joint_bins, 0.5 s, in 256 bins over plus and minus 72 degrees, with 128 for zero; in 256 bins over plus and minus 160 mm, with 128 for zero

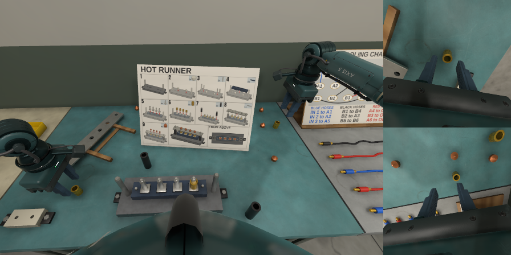R joints 82 45 -80 60 -97 91 -76, 577 -381 120, 0 1 -100, 100 0 0, 40. L joints 97 81 -116 124 -100 74 -45, 334 347 56, 0 0 -100, -100 -1 0, 40. Torso joints 440. Base. Camera 110 -3 510, 70 -2 -71, -3 -100 0

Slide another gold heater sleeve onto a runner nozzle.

120 116 127 103 127 116 115 92 128 128 128 128 128 128 128 93 128 128 128 128
